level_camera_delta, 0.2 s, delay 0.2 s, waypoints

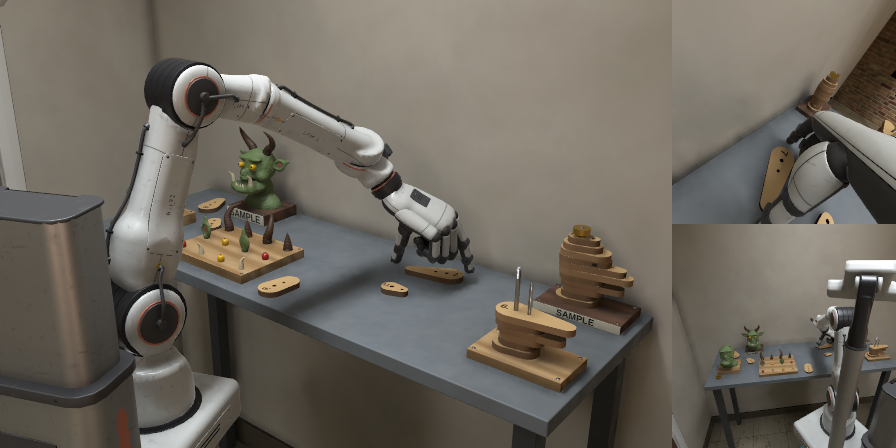R 196 615 1443, 9 97 23, 93 0 -37, 95, tips 21 -12 176, 21 145 177, 9 62 105, -14 57 94, -30 55 85. Base. Camera 1513, 0 35 94, 100 1 0

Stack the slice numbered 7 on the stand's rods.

R505514498500500499500t499500500i500500500m500500499r500501499l500500500 B501500500
